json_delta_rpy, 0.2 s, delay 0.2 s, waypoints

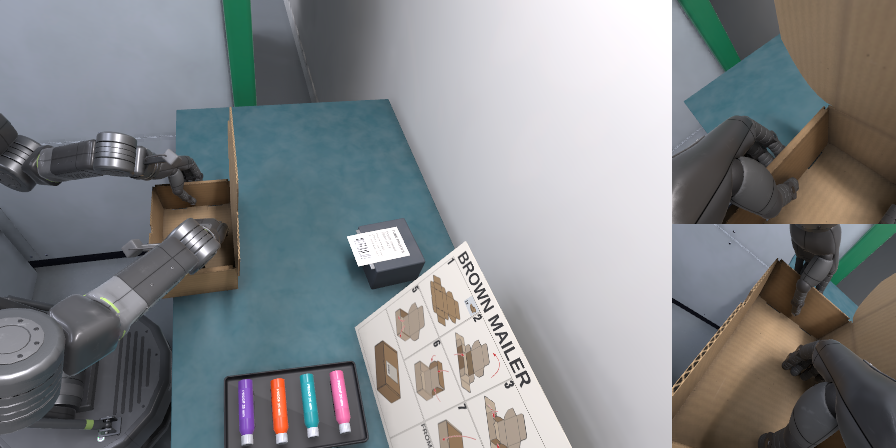R 456 -30 877, 1 1 -100, 8 100 1, 80, tips 14 -1 124, 21 94 125, 4 94 125, -13 95 122, -28 95 107. L 441 130 893, 28 -20 -94, -44 -89 6, 5, tips 16 -33 122, 20 -56 121, 3 -48 126, -12 -51 122, -28 -87 110. Base. Camera 555 -570 1671, 20 58 -79, 98 -20 9

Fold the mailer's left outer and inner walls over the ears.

{"right": {"position": {"x": -2.6, "y": -2.7, "z": -9.3}, "rotation": {"roll": -0.3, "pitch": 0.4, "yaw": 0.6}, "grip": 0.68, "thumb": {"thumb_x": -3.6, "thumb_y": 4.4, "thumb_z": 0.4}, "index": {"index_x": 0.1, "index_y": -0.7, "index_z": 0.0}, "middle": {"middle_x": 0.8, "middle_y": -1.5, "middle_z": 0.9}, "ring": {"ring_x": 0.0, "ring_y": 0.2, "ring_z": 0.0}, "little": {"little_x": 0.3, "little_y": -0.6, "little_z": 0.6}}, "left": {"position": {"x": 0.5, "y": -0.9, "z": -0.5}, "rotation": {"roll": -1.2, "pitch": 0.0, "yaw": 0.0}, "grip": 0.00, "thumb": {"thumb_x": 2.6, "thumb_y": -22.7, "thumb_z": -9.3}, "index": {"index_x": 0.0, "index_y": 5.5, "index_z": -1.8}, "middle": {"middle_x": 3.0, "middle_y": 18.0, "middle_z": -11.0}, "ring": {"ring_x": 0.0, "ring_y": 3.1, "ring_z": -0.6}, "little": {"little_x": -0.2, "little_y": -0.4, "little_z": 0.2}}, "base": {"forward": 0.1, "left": -0.6, "turn_left": 0.0}}
